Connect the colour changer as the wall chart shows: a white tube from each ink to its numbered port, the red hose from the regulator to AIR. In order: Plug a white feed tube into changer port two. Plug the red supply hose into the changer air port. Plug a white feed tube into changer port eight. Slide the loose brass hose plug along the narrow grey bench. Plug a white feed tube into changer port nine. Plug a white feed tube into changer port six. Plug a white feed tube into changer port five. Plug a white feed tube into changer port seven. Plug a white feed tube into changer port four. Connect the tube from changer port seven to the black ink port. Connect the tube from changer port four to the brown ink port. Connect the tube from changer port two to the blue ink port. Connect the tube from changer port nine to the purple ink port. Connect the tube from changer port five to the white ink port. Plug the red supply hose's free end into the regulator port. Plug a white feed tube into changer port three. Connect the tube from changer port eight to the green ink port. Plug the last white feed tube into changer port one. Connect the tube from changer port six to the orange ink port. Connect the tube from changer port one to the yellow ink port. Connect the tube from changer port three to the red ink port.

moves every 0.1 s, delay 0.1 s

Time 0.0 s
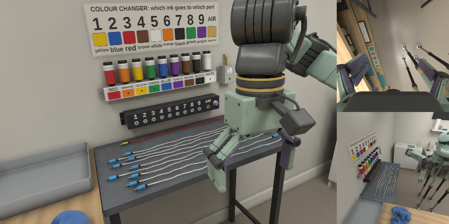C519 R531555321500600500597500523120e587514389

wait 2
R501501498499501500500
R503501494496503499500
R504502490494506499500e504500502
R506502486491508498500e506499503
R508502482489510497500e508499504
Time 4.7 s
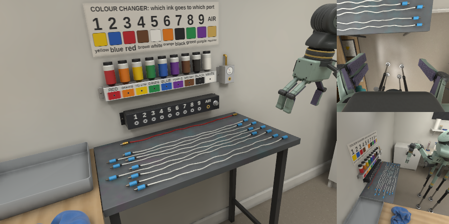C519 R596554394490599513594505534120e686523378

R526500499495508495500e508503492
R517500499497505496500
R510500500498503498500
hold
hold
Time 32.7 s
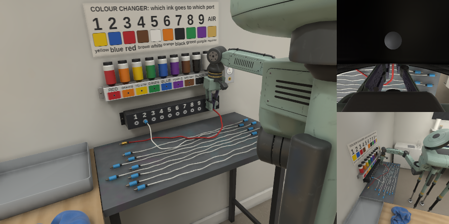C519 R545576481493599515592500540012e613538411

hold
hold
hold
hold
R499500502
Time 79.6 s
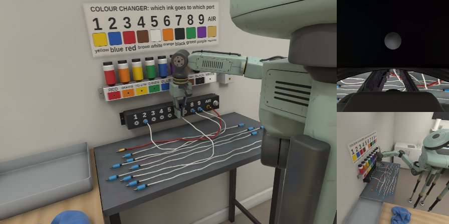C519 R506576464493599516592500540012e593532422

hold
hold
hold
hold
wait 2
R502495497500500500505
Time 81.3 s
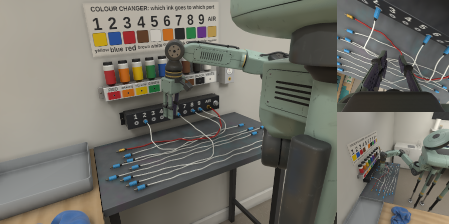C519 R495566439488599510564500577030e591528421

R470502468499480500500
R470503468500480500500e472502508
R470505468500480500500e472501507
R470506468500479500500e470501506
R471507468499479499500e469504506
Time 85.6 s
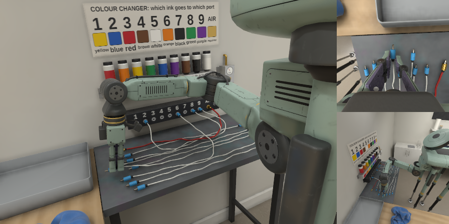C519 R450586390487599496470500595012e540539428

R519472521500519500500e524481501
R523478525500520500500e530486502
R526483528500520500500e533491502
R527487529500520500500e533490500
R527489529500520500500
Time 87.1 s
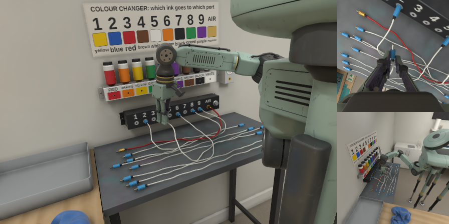C519 R492569434489599510570500572012e586528423

R527502531500519500500e520501493
R522506532501519500500e513501495
R513512531501519500500e506501498
R504516527500516500500
R497516523501512500500
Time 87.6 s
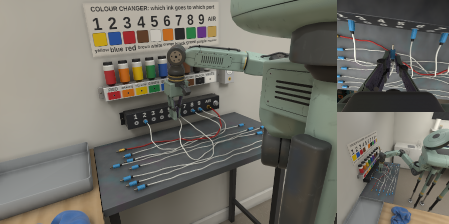C519 R501573450493599513589500545012e592529421

R493512517501507500500
R494505512
R497502507
R499500503
hold
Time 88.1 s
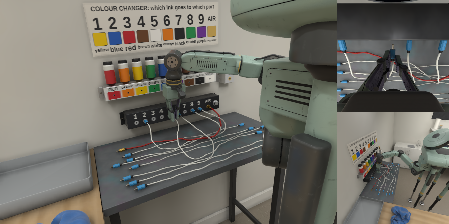C519 R499576456494599514592500540012e589530423

hold
hold
hold
hold
R499500502
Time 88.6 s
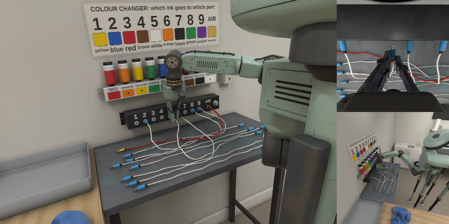C519 R499576456494599514592500540012e589531423

R498500504
R497501505
R497500506
R497500506
R498500505
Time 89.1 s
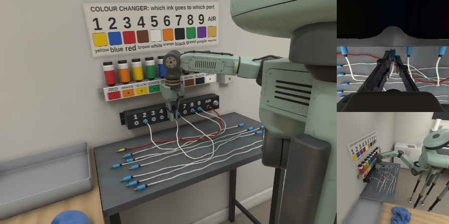C519 R498576458494599514592500540012e587531424

R498500504
hold
hold
hold
R498500504
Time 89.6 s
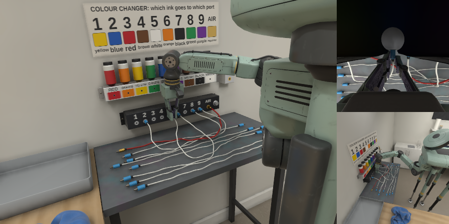C519 R497576459494599514592500540012e586531424

R497500506501500501500
R496500508
R496500509502500501500
hold
R498500505
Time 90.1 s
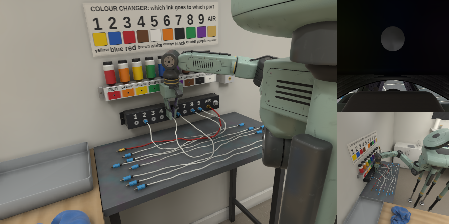C519 R497576461494599514592500540012e585531424

hold
hold
R499500501e503496498
R500500498
R501500498
hold
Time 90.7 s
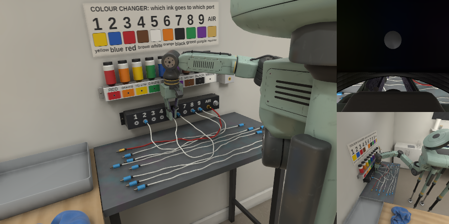C519 R497576461493599515592500540012e586530424

hold
R500500498500500500513
hold
hold
hold
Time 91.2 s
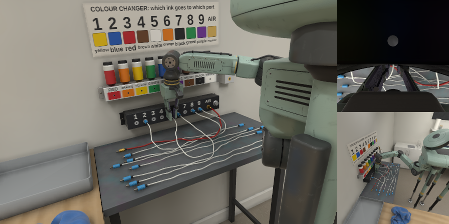C519 R497576460493599515592500540023e586531424

hold
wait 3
R502494497500500500505
R504488493500501500500
R508481485499505500500
R514477480499510500500
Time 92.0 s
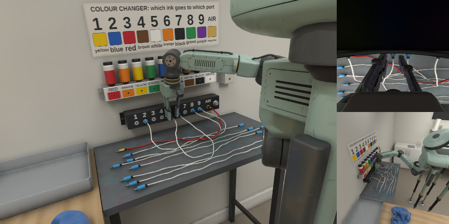C519 R498573458493599515592500539030e588528423

R526481483500515500500e520484487
R539488491500519499500e529487483
R545495498499520499500e533493482
R546499502499520500500e532498482
R547501504499520500500e532499481
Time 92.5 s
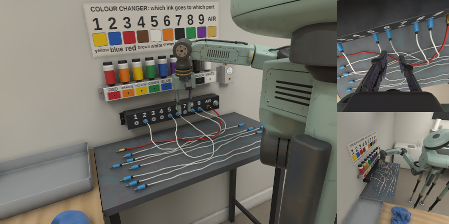C519 R512566452498599516599500513030e598524416

R547501505499520500500e530500480
R546501506499519500500e527499480
R547502506499520499500e526499479
R546503506499519499500e524501480
R546504506499520500500e523502479
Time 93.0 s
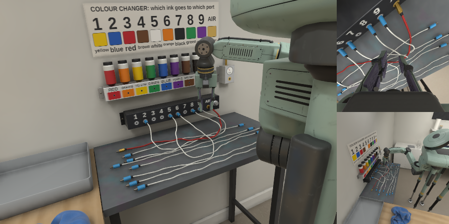C519 R539567455504599515597500474030e617524403

R546506506499520500500e522503479
R546507506500520500500e521503479
R546509505500519500500e519504480
R545510505499519500500e518504480
R546511505499520500500e516505481
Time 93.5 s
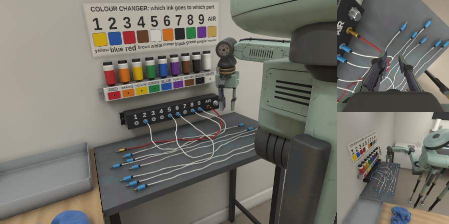C519 R563570457508599512582501442030e628526392

R545511506500520500500e514504482
R545513506500520499500
R544513505500520499500
R541517504500519500500
R538520504500518500500e509507488
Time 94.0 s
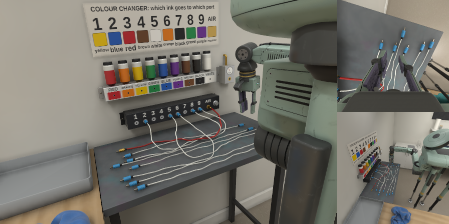C519 R586577460511599508556500417030e634530384

R529523504500516500500
R519523503500512500500
R509519501500506500500
R504513500
R501507500
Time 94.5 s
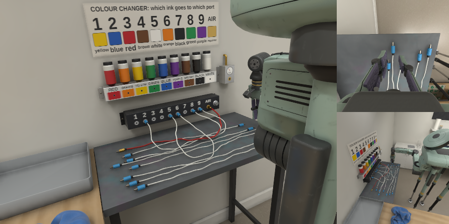C519 R597588461512599505538500407030e637534381

hold
R499500500500500500500
hold
hold
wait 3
R501505500500500500488
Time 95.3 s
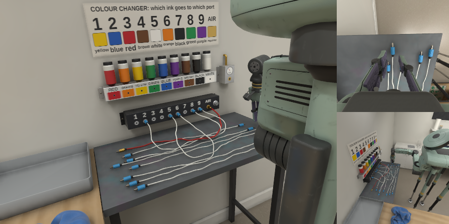C519 R597589461512599505538500407030e637534381

R501511500
R500518500500499500500
R500520500
R500517500e501505500
R500511500
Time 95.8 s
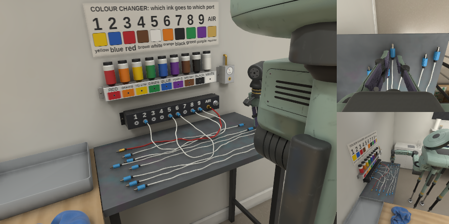C519 R597596461512599505539500408018e638538381

R500505500
hold
R500502500500500500482
hold
hold
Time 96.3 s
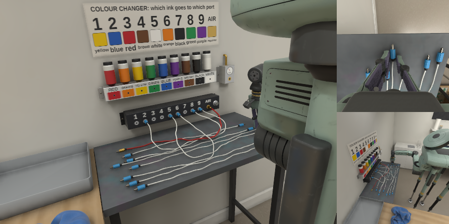C519 R597598461512599505538501408013e638538381

hold
hold
hold
hold
hold
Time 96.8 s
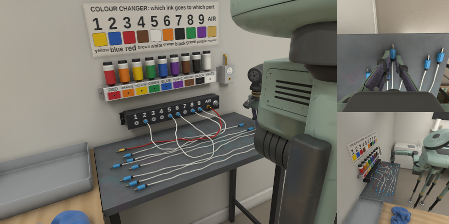C519 R597598461512599506538501408012e638538381

R500495500
R500487499499499500500
R497475500500494500500
R493466499500490500500
R486464499500485500500e495482501
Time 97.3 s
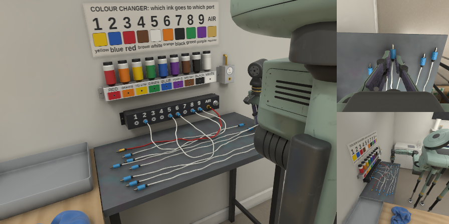C519 R597591461512599506544500410012e638536381

R479468498500482500500
R472473497500480499500
R467478497500480499500
R464484497500480500500
R461487496500480500500e490494514
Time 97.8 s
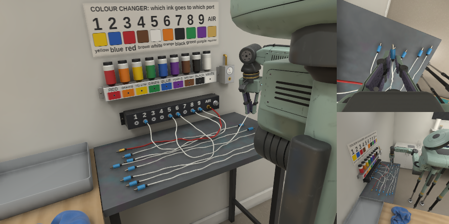C519 R584576460510599510570500429012e634530384

R460489496500480500500e488492515
R460490496500480500500
R461492496500480501500
R461493496500481501500
R460494496500481500500e485498518
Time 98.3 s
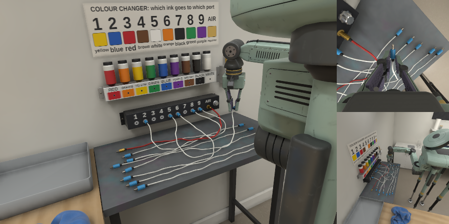C519 R563571458506599513591500458012e628527392

R460495496500480500500e483496518
R460496496501480500500
R460497495501480501500
R460499495500480500500
R460500496500481500500e479500519
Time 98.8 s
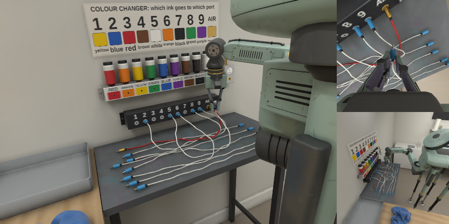C519 R540569456501599515600500497012e617527404

R460501497500481500500e478501519
R461503499500480501500e478503518
R465508505500481501500
R470514511501482501500
R480516515501486500500
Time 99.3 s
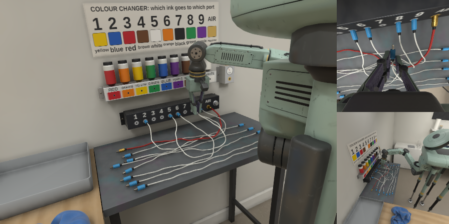C519 R521572457495599514595500531012e605529414

R489515516501490500500
R494509514
R496505511500498501500
R497501506
hold
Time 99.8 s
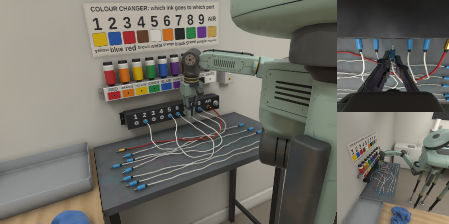C519 R517576463494599514592500540012e602533417

hold
hold
hold
hold
hold
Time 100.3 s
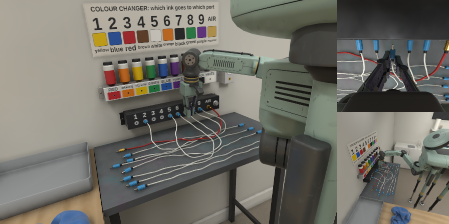C519 R517576463493599514592500540012e602533418

hold
R499500503
R498500505
R497500506
R497500506
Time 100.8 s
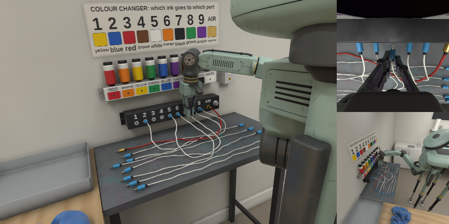C519 R516576465494599514592500540012e600533418

R497500506
R498500505
R499500504e498496500
R499500503501500500500
hold
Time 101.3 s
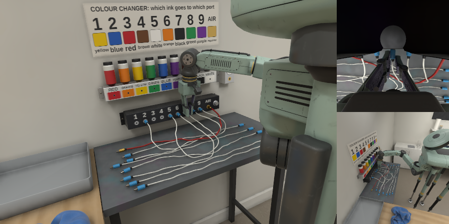C519 R516576467494599513592500540012e599533419

hold
R499500504
R497500506501500501500
R496500508
R496500509
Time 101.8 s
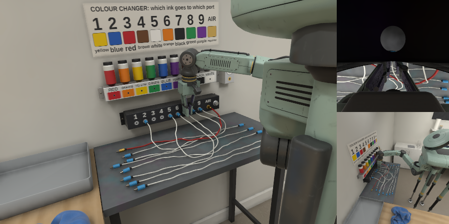C519 R515576468494599514592500540012e598532419

hold
R498500505
hold
hold
R499500502
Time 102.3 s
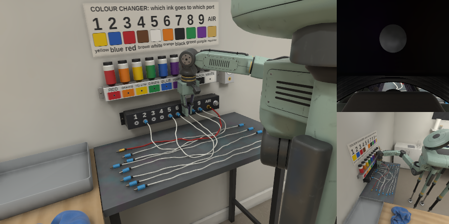C519 R515576469494599513592500540012e597533420

R501500499
R501500498
hold
hold
R500499499500500500513
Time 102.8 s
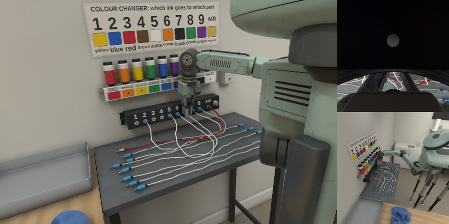C519 R515576469493599515592500540012e599533419

hold
hold
R501500499
hold
hold
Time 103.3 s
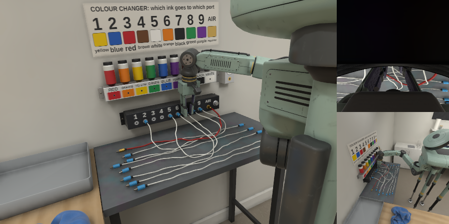C519 R515576468493599515592500540025e599533419

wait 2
R501496497500500500505
R503490493500499500500
R506482486500495499500
R506477479500491499500
R496480471500486500500e506490494
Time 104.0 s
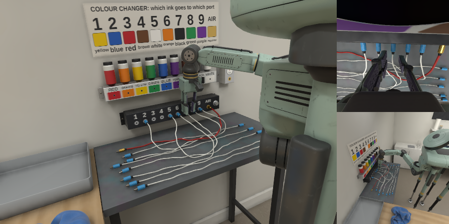C519 R517571464493599515590500544030e600531418

R483487468499483500500e498492499
R473494469499481500500
R467498471499481499500
R465500472499481499500
R464501473499481500500e476500511
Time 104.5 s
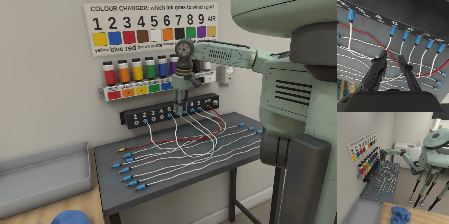C519 R504566447489599511569500572030e595529420

R465502473499481500500e475500510
R465502473500481500500e473501510
R465503474500481500500e472502510
R464505474500481500500e470503510
R465506474499481500500e469504509
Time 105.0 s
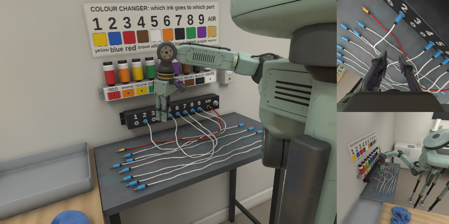C519 R485568433487599506541499591030e581529425

R465507474499481500500e468505508
R466509474500481500500e467506507
R465511474500481500500e466507506
R465512474500481500500e465506504
R465512474500481500500e465507503
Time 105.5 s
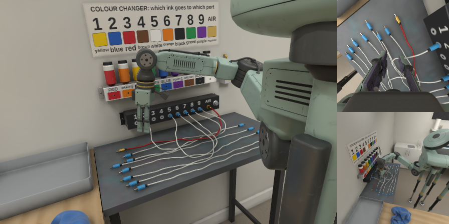C519 R467572420486599501508500600030e563532428

R466512474500481500500e463506501
R467514475500481500500e465507500
R470517478500482500500
R473521479500482500500
R480523484500485500500
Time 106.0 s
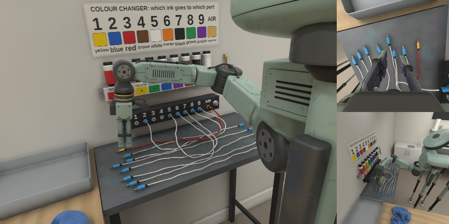C519 R451581408488599497475500597030e545536429

R487522490500489500500
R493517495500495501500
R497513498
hold
hold
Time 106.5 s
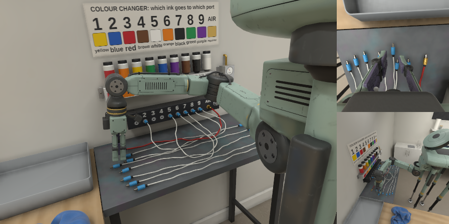C519 R447589405488599496465500594030e541541429

hold
R500500500
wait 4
R500505500500499500488e500499500
R500511500500498500500e499502500
R499517500500497500500e500509501
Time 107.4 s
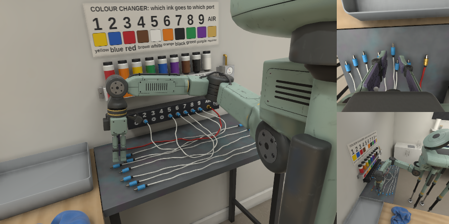C519 R447591405488599496464500593024e541542429

R500520500500497500500e500511501
R500517500e501508501
R500512501
hold
R500502500
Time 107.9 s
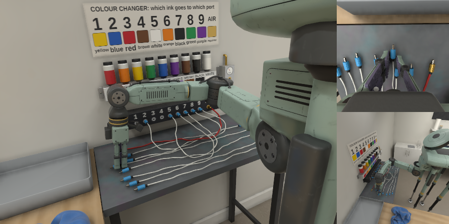C519 R447598405488599495461500592018e542545429

hold
R500502500500500500482
hold
hold
hold
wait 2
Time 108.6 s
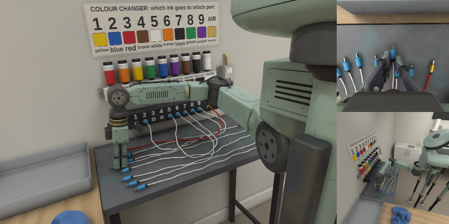C519 R447598405488599495461500592012e542546429

hold
hold
hold
hold
R500495500
R500488501500501500500
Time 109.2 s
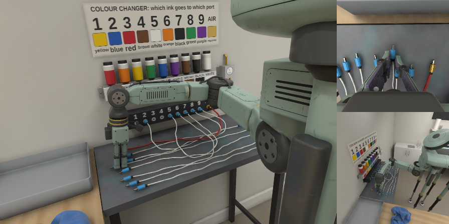C519 R447597405488599495461500592012e542545429

R502476502500505500500
R504469503500510500500
R508467506500515500500e509480499
R511471509499518500500e512480499
R515474512499519500500e516481499
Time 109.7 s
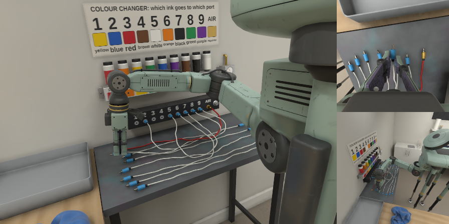C519 R449584407487599497477500597012e543539429

R518477515500519500500
R521482517500519500500
R523485519500520500500
R524488519500519500500
R525489520500519500500
